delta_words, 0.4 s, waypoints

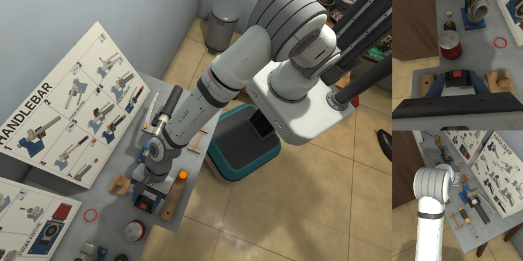R -68 704 42, -25 79 -56, -91 0 41, 56. Camera 745, 12 92 38, 99 -13 0

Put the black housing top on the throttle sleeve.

R left 2 down 12 near 5 tipaway 0
